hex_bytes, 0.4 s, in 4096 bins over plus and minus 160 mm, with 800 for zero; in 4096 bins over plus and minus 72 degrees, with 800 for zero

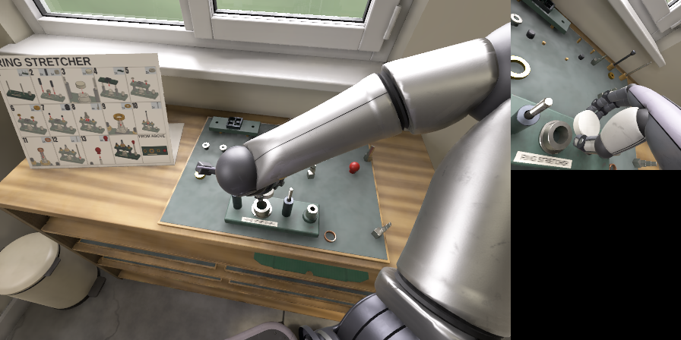R 24 437 294, 0 100 0, 56 0 83, 30, tips 13 17 105, 20 60 106, 5 60 105, -9 35 48. Base. Head -20 51. Camera 1348, 0 78 63, 100 0 0

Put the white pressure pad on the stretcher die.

8057E19778027FD7EBCE0800800800800800800800800800800800800800800800800800
